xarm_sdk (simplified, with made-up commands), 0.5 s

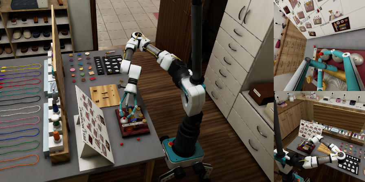R 502 -4 98, 37 66 -65, -35 -55 -76, 52, tips 0 54 155, 17 15 198, -17 13 200. Base. Camera 758 982 1228, -23 -71 -67, -96 26 6
arm.set_servo_cartesian([501.8, -4.2, 98.1, -130.6, 1.3, -30.4])
arm.set_gripper_position(255)
arm.move_thumb(0.0, 53.7, 154.6)
arm.move_index(16.8, 14.7, 198.2)
arm.move_middle(-17.2, 13.4, 200.2)
base.move(0.0, 0.0, 0.0)

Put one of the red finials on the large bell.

arm.set_servo_cartesian([494.8, 15.6, 108.8, -139.6, -0.6, -28.9])
arm.set_gripper_position(261)
arm.move_thumb(0.0, 52.9, 154.8)
arm.move_index(21.2, 13.6, 199.5)
arm.move_middle(-19.2, 11.4, 199.2)
base.move(-0.1, 0.8, -0.1)
